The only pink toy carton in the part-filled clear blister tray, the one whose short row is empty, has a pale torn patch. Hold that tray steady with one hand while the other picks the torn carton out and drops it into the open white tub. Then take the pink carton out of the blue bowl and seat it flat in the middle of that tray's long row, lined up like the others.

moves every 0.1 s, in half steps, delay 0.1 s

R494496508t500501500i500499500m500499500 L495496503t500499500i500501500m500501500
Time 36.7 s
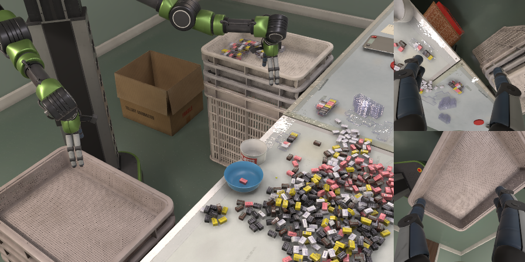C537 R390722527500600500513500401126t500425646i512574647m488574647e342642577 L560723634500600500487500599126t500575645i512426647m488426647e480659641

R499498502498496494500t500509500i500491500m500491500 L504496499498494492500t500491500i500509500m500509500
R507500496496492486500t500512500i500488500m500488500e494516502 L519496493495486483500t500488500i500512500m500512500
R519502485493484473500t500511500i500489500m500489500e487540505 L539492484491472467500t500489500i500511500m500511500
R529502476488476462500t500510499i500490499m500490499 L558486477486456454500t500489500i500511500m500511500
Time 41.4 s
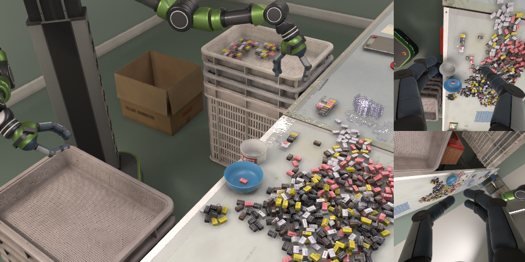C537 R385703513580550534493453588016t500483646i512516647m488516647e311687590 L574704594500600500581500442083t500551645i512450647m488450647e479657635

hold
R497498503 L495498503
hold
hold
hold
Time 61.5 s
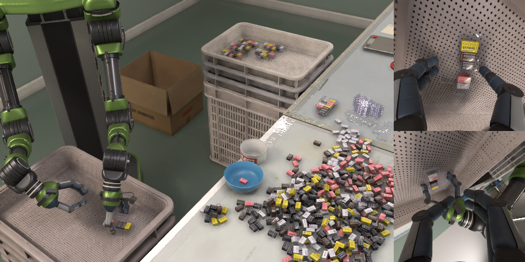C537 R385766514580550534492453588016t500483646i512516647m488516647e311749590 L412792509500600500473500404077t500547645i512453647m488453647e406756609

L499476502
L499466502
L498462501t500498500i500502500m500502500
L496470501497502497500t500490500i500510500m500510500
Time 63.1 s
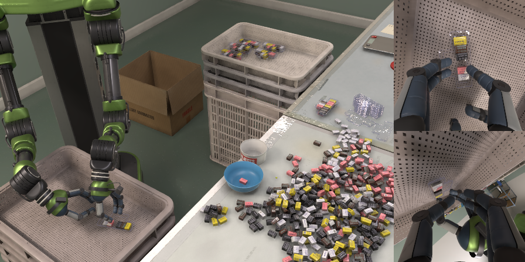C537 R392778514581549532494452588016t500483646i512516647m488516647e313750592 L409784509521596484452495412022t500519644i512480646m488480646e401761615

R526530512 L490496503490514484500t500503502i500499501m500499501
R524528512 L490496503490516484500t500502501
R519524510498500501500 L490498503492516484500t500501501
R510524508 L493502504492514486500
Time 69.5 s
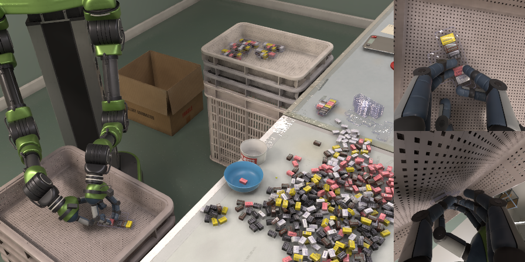C537 R397787516581550532494453588017t500482646i512516647m488516647e315750593 L407789508532591472440497420012t500515644i512488645m488483646e399764620

L498462501t500500501i500497501m500503500
Rt500498500 L498456501m500502500
L498464501t500498500i500499501m500502500
L501476502t500497499
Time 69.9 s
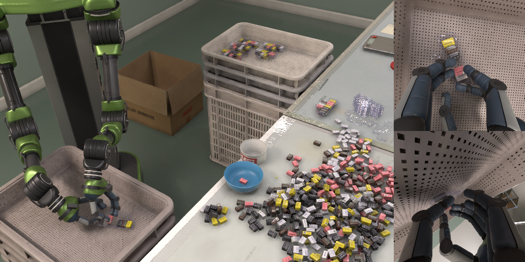C537 R397787516581550532494453588017t500483646i512516647m488516647e315750593 L407782508532591472440496420014t500516645i512485646m488484646e399763619

L501490502i500501500
Lt500497499m500503499
hold
hold
R499504502 L498476501
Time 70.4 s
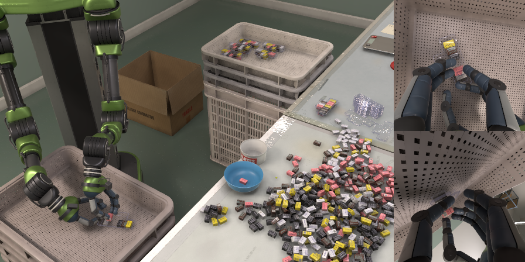C537 R397787516581550532494453588017t500483645i512516647m488516647e315751593 L407781508532591472440497420013t500515645i512486646m488484646e399763618

L499450502
R499502502t500498501 L501424502
Rt500498501 L507414502
L529418501500494500500
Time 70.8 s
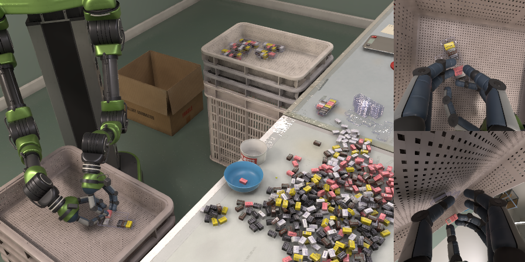C537 R397787516581550532494453588016t500483645i512516647m488516647e315750593 L407774508532590472440496420013t500515645i512486646m488484646e399761615

L558430501500488500500
L594450503500482500500
L621468504500478500500
L635480504500474500500
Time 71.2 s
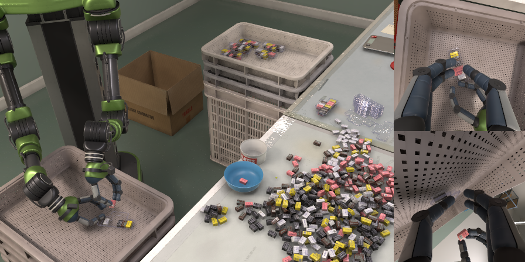C537 R397787516581550532494453588016t500483645i512516647m488516647e315750593 L417763508534591474445496416013t500515645i512486646m488484646e403758611

L641484503500472500500
R499504504 L643486502500472500500
L644486504499472498500
R499502504 L644486504499472498500
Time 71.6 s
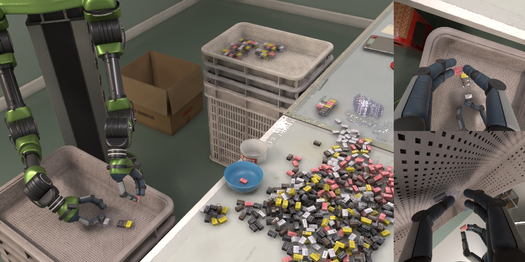C537 R397787516581550532494453588016t500483645i512516647m488516647e315751593 L440761509537591480458496409013t500515645i512486646m488484646e412755608

Rt500498501 L642486506499472498500
L642486513500472500500
L642488521500472500500
L639488534499470498500
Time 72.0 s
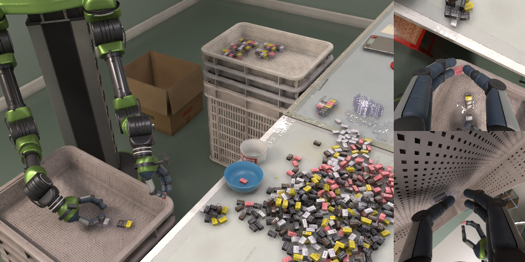C537 R397787516581550532494453588016t500483646i512516647m488516647e315751593 L463759510539591486473496404013t500515645i512486646m488484646e421751606

L634490546499468498500
L627490560499466498500
L620492574500462500500
L613492584500462500500
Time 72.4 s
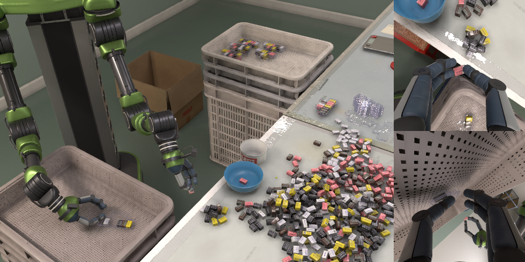C537 R397787516581550532494453588016t500483646i512516647m488516647e315751593 L485758517542591493491496401013t500515645i512486646m488484646e429749607

L607492594499462498500
L604494599499462498500
L603494601499462498500
L601496602500462500500
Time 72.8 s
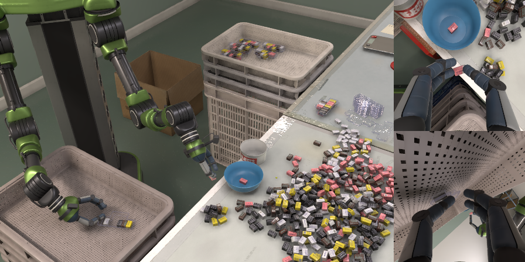C537 R397787516581550532494453588016t500483646i512516647m488516647e315751593 L502757532542591501512496401013t500515645i512486646m488484646e435749612

L601494602500462500500
L601496602500462500500
Rt500497501 L601494602499462498500
L595498597499464498500
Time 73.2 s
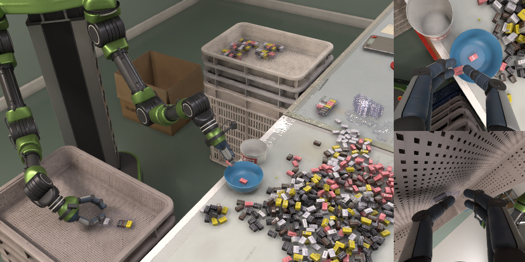C537 R397787516581550532494453588016t500483646i512516647m488516647e315751593 L519757549541591510532496406013t500515645i512486646m488484646e442749617

L588500593502466499500
L575506582502474499500
L562510573502482499500
L547512560499490498500
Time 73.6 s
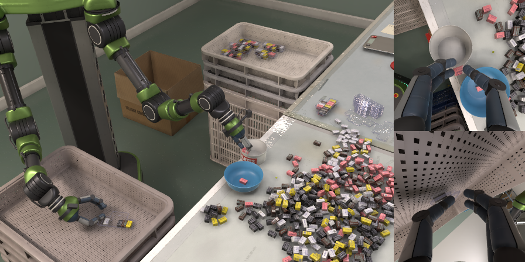C537 R397787516581550532494453588016t500483646i512516647m488516647e315751593 L533757563538591517549496413013t500515645i512486646m488484646e447748621

L535512549499494498500
L521508532
hold
L502500508500498500500
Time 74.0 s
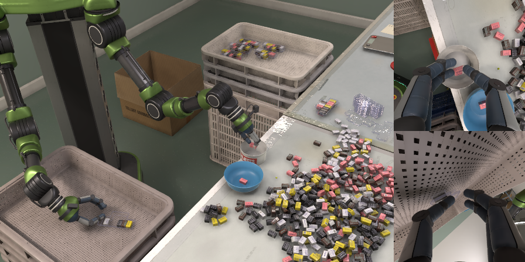C537 R397787516581550532494454588016t500483646i512516647m488516647e315751593 L539759571538591519552496415013t500515645i512486646m488484646e449749624

hold
hold
L498498501
Lt500498500m500501500
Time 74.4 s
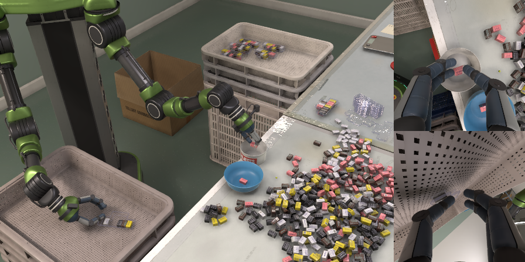C537 R397787516581550532494453588016t500483646i512516647m488516647e315751593 L539760571538591519552496415013t500515645i512486646m488484646e449749624

Lt500499500m500501500
Lt500502500i500498500m500498500
Lt500503500i500497500m500497500
Lt500505500i500495500m500496500
Rt500497500 Li500495500
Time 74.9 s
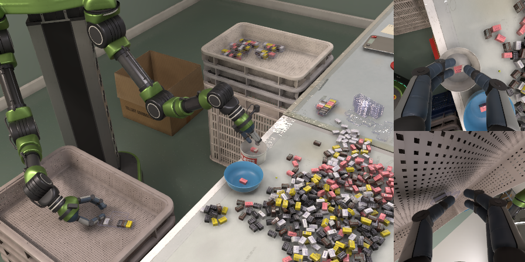C537 R397787516581550532494453588016t500483646i512516647m488516647e315751593 L539760571538591519552496415018t500518645i512484646m488481647e449749624

Lt500504500
hold
R499502502
hold
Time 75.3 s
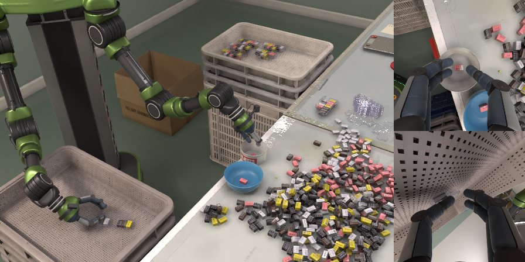C537 R397787516581550532494453588017t500483645i512516647m488516647e315751593 L539760571538591519552496415024t500522645i512480646m488479647e449749624

hold
hold
Rt500497502
L496498501
hold
R499504502
Rt500497501
R499502502
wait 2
R499504502 L491496480
L480494456
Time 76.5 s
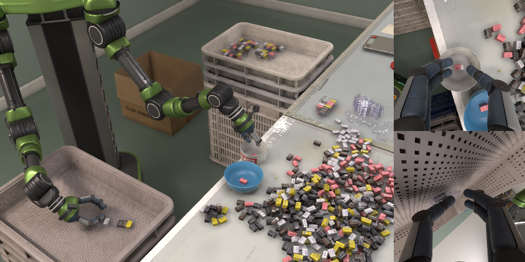C537 R397787516581550532494453588016t500483646i512516647m488516647e315750593 L539760571538591519552496415025t500522645i512480646m488479647e449749624

L468492424
R499502502t500496501 L458492401
L452494388
R499504504 L452498386
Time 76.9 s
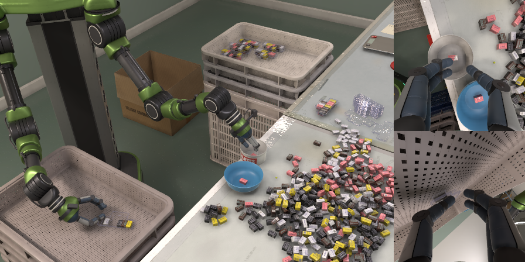C537 R397788516581550532494453588016t500484645i512516647m488516647e315750593 L534759559538591519552496415025t500522645i512480646m488479647e447745616

L457506398
R499502504 L463514413
L470522433
Rt500495501 L477524450
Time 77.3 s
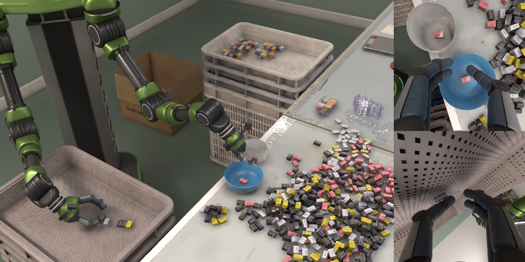C537 R397788516581550532494454588016t500483645i512516647m488516647e315751593 L528760543538591519553496415025t500522645i512480646m488479647e445740608

L484518469
R499504502
hold
R499502502
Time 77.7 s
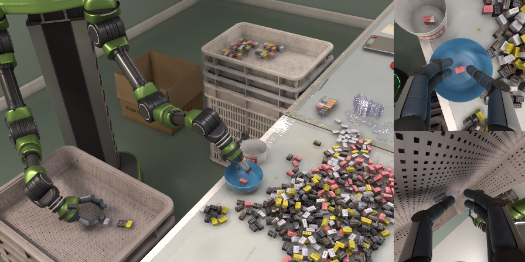C537 R397788516581550532494453588016t500483645i512516647m488516647e315750593 L526763537538591519553496415025t500522645i512480646m488479647e444739607

hold
hold
R499504502 L496516501
L496532501
Rt500495502 L494542502
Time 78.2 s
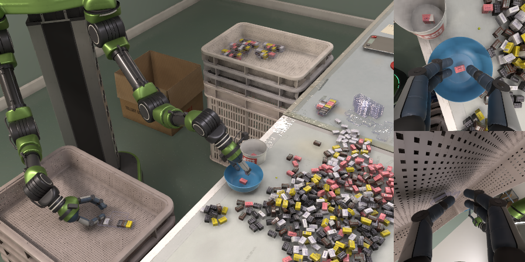C537 R397788516581550532494453588016t500483645i512516647m488516647e315750593 L525766537538591519552496415025t500522645i512480646m488479647e444740607

R499502502 L496538501
L496530501500502500500
L496522501
L499516502
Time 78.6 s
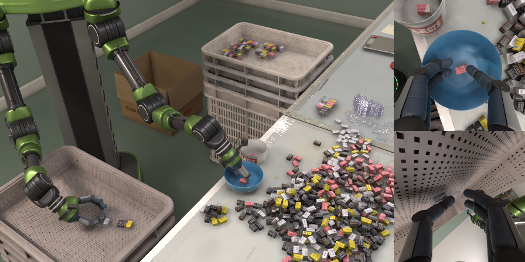C537 R397787516581550532494453588016t500483646i512516647m488516647e315750593 L525771537538591519552496415025t500522645i512480646m488479647e443741608

L499512502
L499508502
Lt500496500i500503500m500505500
L500500500t500495500i500504500
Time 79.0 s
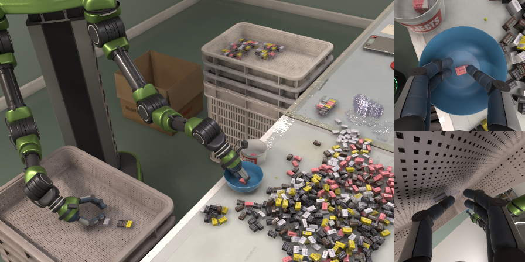C537 R397787516581550532494453588016t500483646i512516647m488516647e315750593 L525773537538591519552496414024t500521645i512480646m488480647e443742608

L501498498m500505500
R499504502 Lt500495500i500504500m500506500
Lt500495500i500504500m500501499
Rt500496501 Lt500495500i500504500m500500499
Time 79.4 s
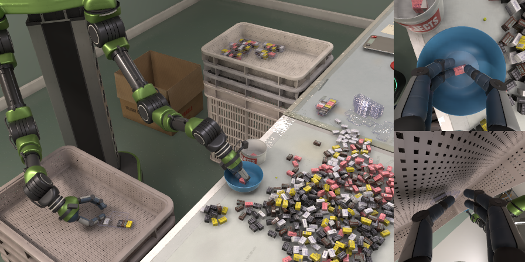C537 R397787516581550532494453588016t500483646i512516647m488516647e315750593 L525773537538591519552496414014t500516646i512485646m488484647e443741608

Lt500501500i500504500
Lt500501500i500504501m500501500
Li500504500m500501500
Li500505500
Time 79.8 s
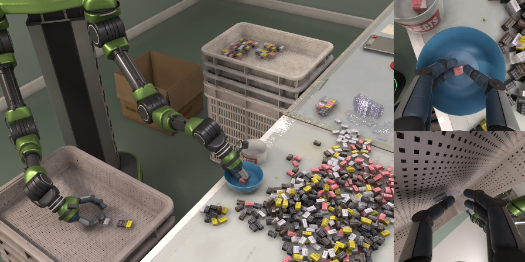C537 R397787516581550532494454588016t500483645i512516647m488516647e315750593 L525773537538591519552496414012t500515645i512489647m488483647e443741608

Li500506500
hold
Lt500497499i500501499m500503499
L499494502t500494498i500502498m500505498
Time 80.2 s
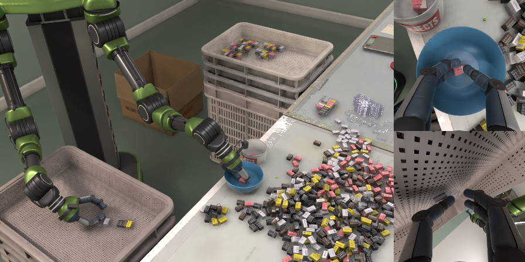C537 R397787516581550532494454588016t500483645i512516647m488516647e315750593 L525773537538591519552496414009t500515645i512495647m488483647e443741608

L499482502t500492497i500502498m500507498
L498468501
R497502505 L495454497t500495499i500500499m500505499
L490440494500502500500t500498500i500498501m500504499
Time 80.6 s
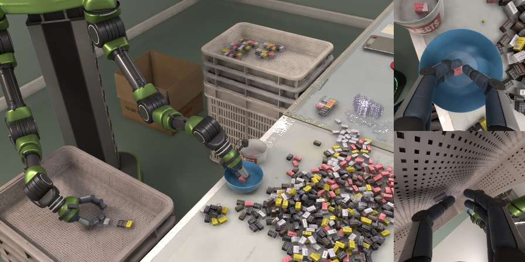C537 R397787516581550532494453588016t500483645i512516647m488516647e315750593 L525770537538591519552496414007t500514645i512496645m488483647e443740608

L484426488500504500500
R499504502 L463426477500512500500t500498499
L435438463500522500500t500497499i500500501m500505499
L404464450500532500500
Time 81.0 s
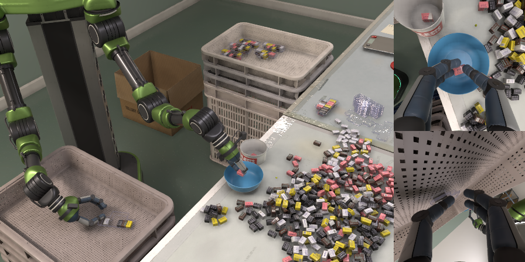C537 R397787516581550532494454588017t500483645i512516647m488516647e315750593 L521759533539591516547496412008t500514646i512494646m488483647e442739605

R499502502 L385486441500538500500
L376500437500540500500
L372506436500540500500
R499504502 L370506439500540500500
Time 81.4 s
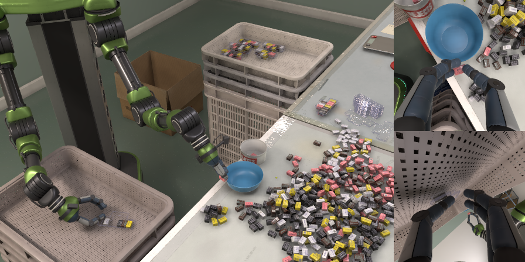C537 R397787516581550532494453588017t500483645i512516647m488516647e315750593 L502758523542590508527496404008t500514646i512495646m488484647e434743604

L367508442500540500500
R499502502 L366508446500540500500
L364510453500540500500
L362510461501540502500
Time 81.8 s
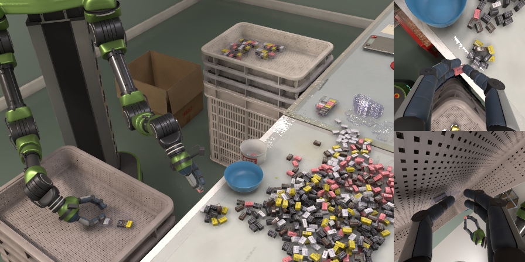C537 R397787516581550532494453588016t500483645i512516647m488516647e315750593 L481759514543590498505496400008t500514646i512495646m488484647e425747603

L360510470501540502500
L358510479501538502500
L356512488500538500500
L356512494500538500500t500496498i500501499
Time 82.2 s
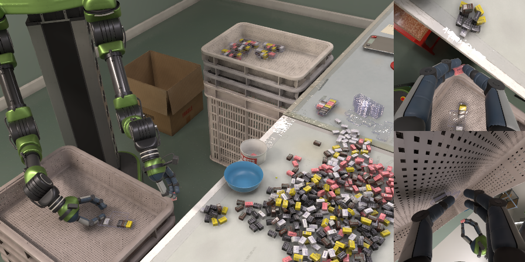C537 R397787516581550532494453588016t500483645i512516647m488516647e315750593 L459761509541590490483496401008t500514646i512495646m488484647e416752605

L354514496500538500500i500500499
L357512498500538500500
L357514498500536500500
R499504502 L359516499501536502500
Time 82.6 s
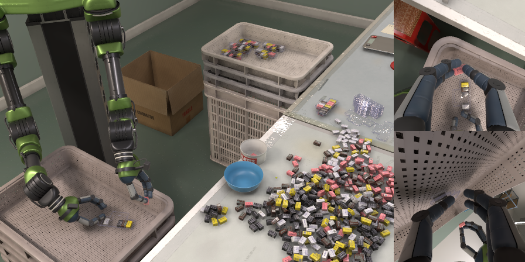C537 R397787516581550532494453588017t500483646i512516647m488516647e315750593 L436764508539590481463496407008t500514645i512495645m488483647e408756609

L364522500501538502500
L381538502501532502500
L406558504
L435572504
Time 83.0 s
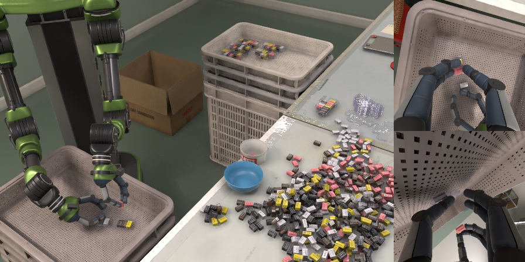C537 R397787516581550532494453588016t500483645i512516647m488516647e315750593 L416769508534591475447496415008t500514645i512495645m488483647e401759613

L460574504
L479568506
L491558504
L497544503
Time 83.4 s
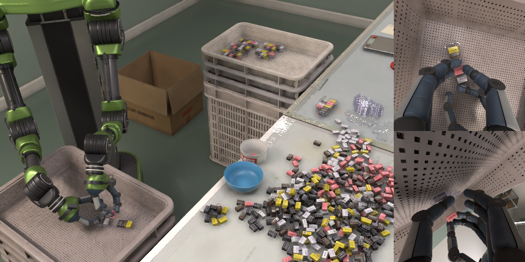C537 R397787516581550532494453588016t500483645i512516647m488516647e315750593 L411780508534591475446496416008t500514645i512495645m488483647e399762618

L498526501
hold
hold
hold
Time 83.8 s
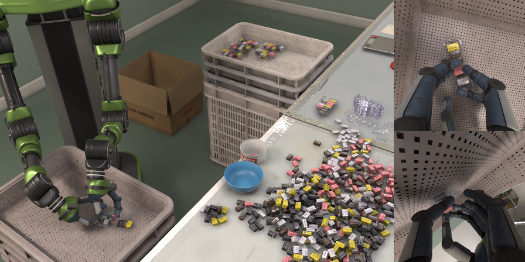C537 R397787516581550532494453588016t500483645i512516647m488516647e315750593 L410784508534591474446496416008t500514645i512495645m488483647e399763619

hold
L501498502
hold
hold
L502498501
Rt500497502
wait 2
R499502504t500496501
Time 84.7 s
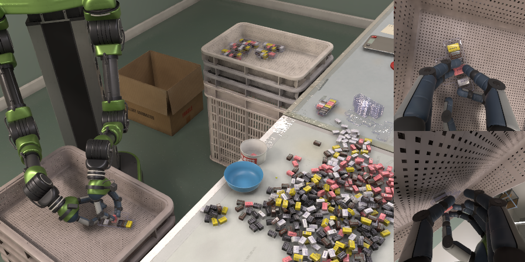C537 R397787516581550532494454588016t500483646i512516647m488516647e315750593 L411784508534591474446496416008t500514645i512495645m488483647e399763619

hold
R499504504 L497504503500502500500
Rt500496500 L495512505499506498500
L495520505
L495522503
L497520503500502500500
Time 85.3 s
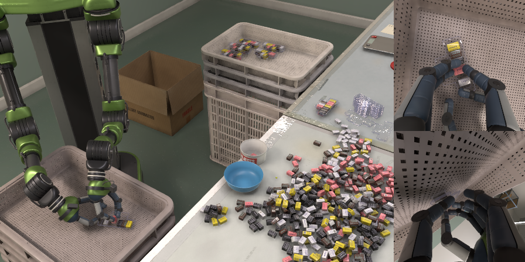C537 R397787516581550532494454588017t500483645i512516647m488516647e315750593 L410786509534590474444496417008t500514645i512495645m488483647e399764620

L498516501
L502512499
L504508499
L506504498
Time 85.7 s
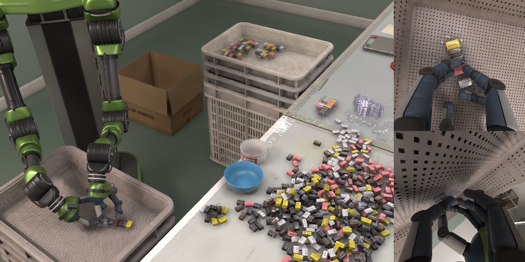C537 R397787516581550532494454588017t500483645i512516647m488516647e315750593 L410789508533590473444496417008t500514645i512495645m488483647e399764621

L506502498
L506500498
hold
L502498501t500498500m500503499
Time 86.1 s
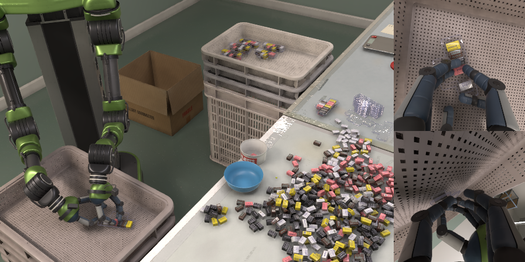C537 R397787516581550532494454588017t500483645i512516647m488516647e315750593 L411789508533590473444496417008t500514645i512495645m488483647e400764620

Rt500497502 Lt500499500m500501500
L501496504496500501500t500502500i500498500m500498500
L501496504488500503500t500503500i500497500m500497500
L502494506481500505500t500504500i500495500m500495500
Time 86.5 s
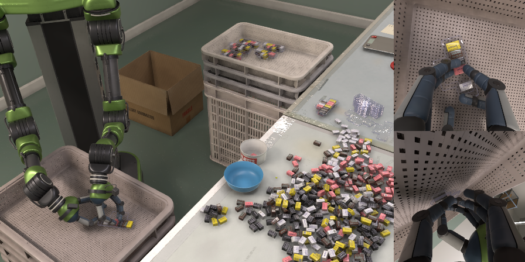C537 R397787516581550532494454588016t500483646i512516647m488516647e315750593 L412789508533590472444495417011t500516646i512493645m488482647e400764621

L500496506476500504500t500504500i500490501m500497500
L500496506478500504500i500490501m500500499
L499498502i500492501
L499500496
